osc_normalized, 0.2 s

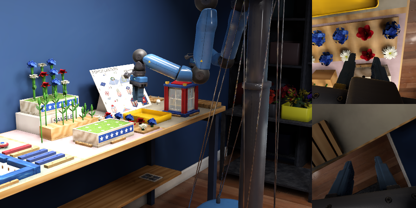R 482 -416 1007, 13 10 -99, 94 -32 10, 42. L 388 365 994, 5 3 -100, -94 33 -4, 33. Base. Camera -895 2113 1425, 54 -81 -21, -83 -56 0

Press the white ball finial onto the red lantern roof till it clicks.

[0.157, 0.263, -0.122, 0.088, -0.020, -0.050, 0.11, 0.000, 0.000, 0.000, 0.000, 0.000, 0.000, 0.29, 0.000, 0.000, 0.000]
